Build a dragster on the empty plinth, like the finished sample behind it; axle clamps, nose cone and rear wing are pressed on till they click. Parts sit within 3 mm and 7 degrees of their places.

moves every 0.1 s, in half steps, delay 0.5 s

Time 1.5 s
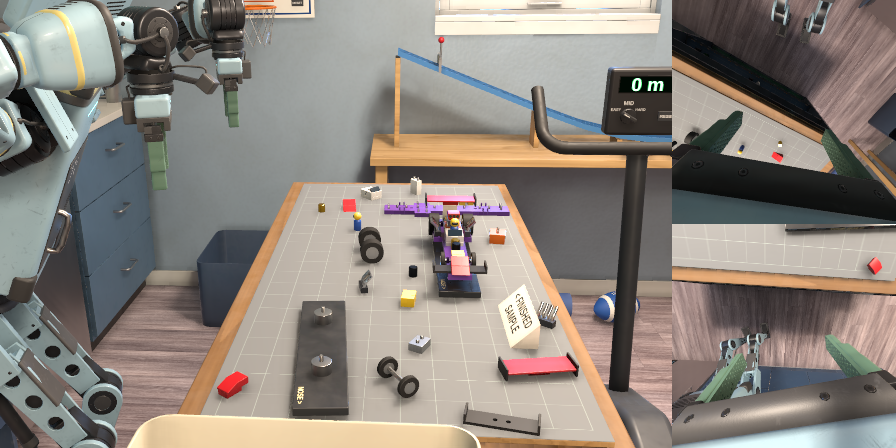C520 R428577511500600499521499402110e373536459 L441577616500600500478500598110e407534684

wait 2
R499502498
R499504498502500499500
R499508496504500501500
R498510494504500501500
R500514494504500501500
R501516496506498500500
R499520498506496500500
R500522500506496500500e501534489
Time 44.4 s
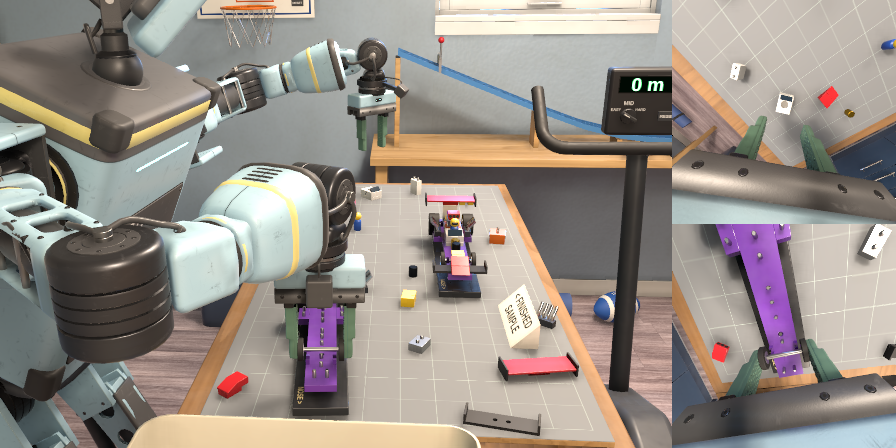C520 R491620450499600500600501501059e450567386 L516603660500600500421500439048e441567653

R501512498
R500514500
R500510500
R500506500
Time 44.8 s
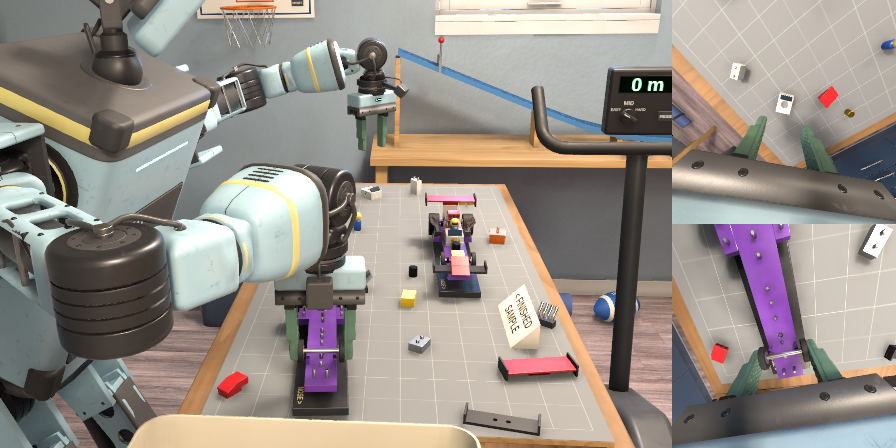C520 R491621450499600500600501501059e450566386 L516603660500600500421500439048e441567653

R500502500
hold
R500502500500500500500
hold
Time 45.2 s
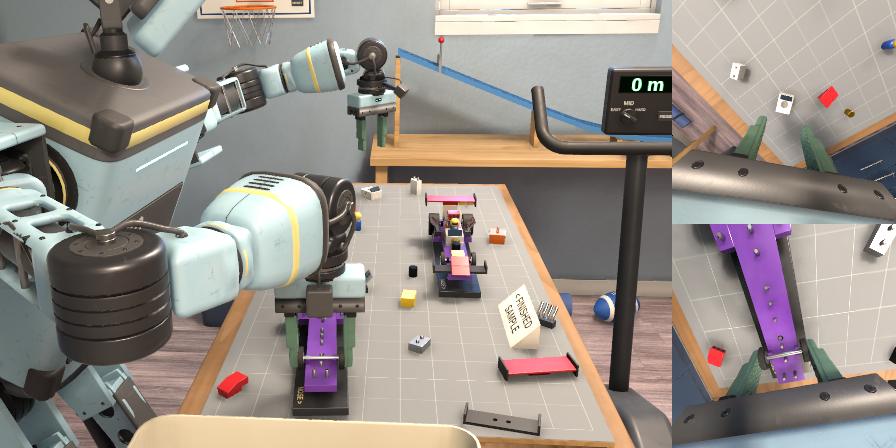C520 R491624450499600500600501501059e450568386 L516603660500600500421500439048e441567653

R500502500500500500510
hold
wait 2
R500496500
R500476500
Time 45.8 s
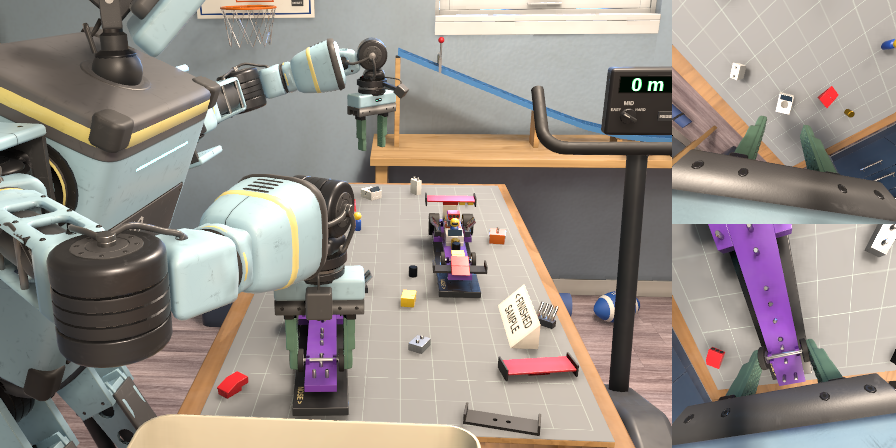C520 R491624450500600500600500501059e450568386 L516603660500600500421500439048e441567653

R504458499
R514458496500502500500
R528470490500504500537
R560484477500510500500
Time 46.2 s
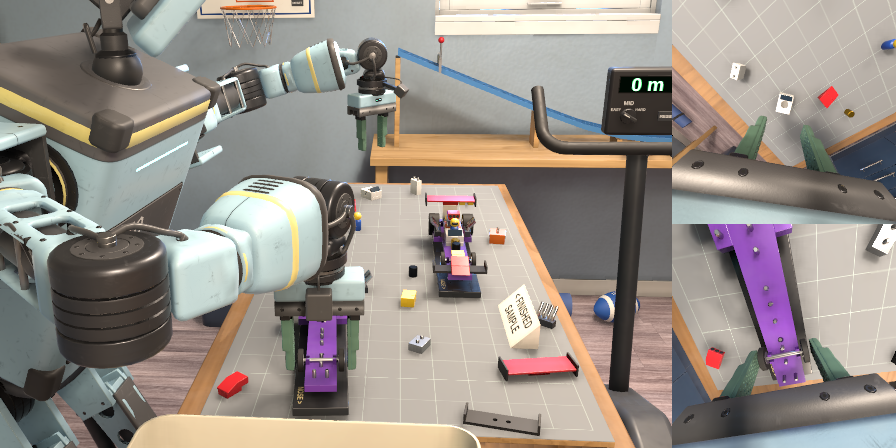C520 R491624450499600500600501501069e450568386 L516603660500600500421500439048e441567653

R590496468500514500500e522494522
R609508461500516500500e532498531
R617514457500518500500e538504539
R617522456498518499500e543512549
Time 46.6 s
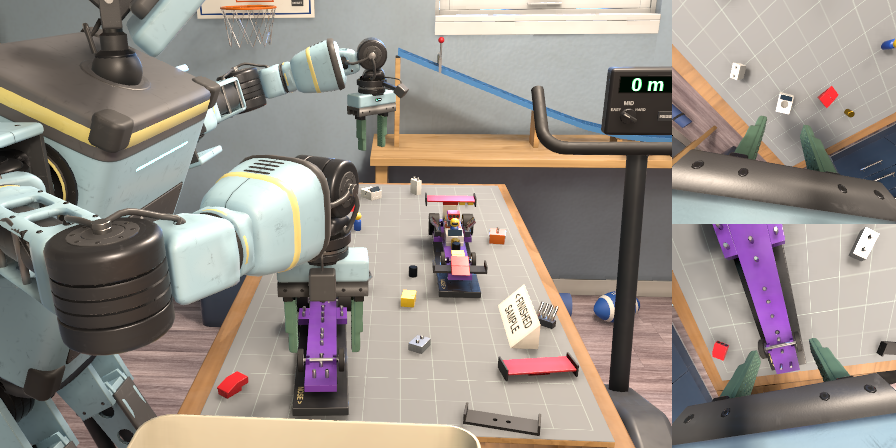C520 R493617450500600500600500500071e450565386 L516603660500600500421500439048e441567653

R615526457498518499500e546512559
R603528461499516497500e547512563
R591524466499514497500
R576522472499512497500
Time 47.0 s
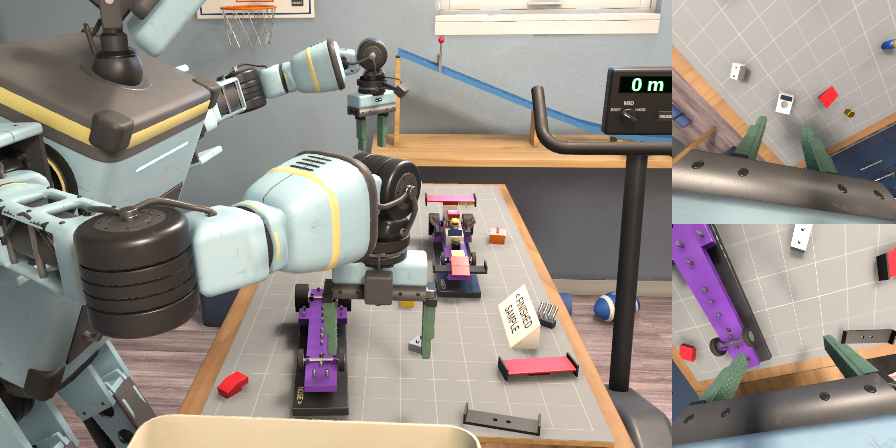C520 R512616443499600500599501489106e454564391 L516603660500600500421500439048e441567653

R552528481498508499500
R533522488499504497500
R514512494
hold
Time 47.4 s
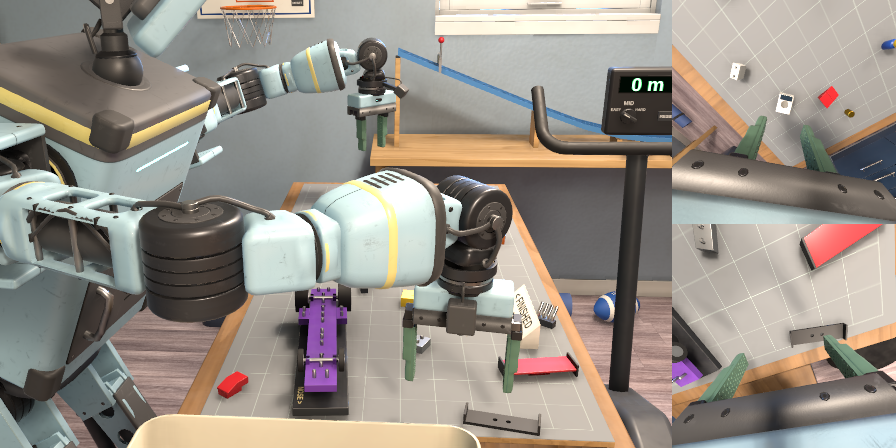C520 R535621434499600500597501477106e464567403 L516603660500600500421500439048e441567653

hold
hold
R502506501500502500500
R504514501
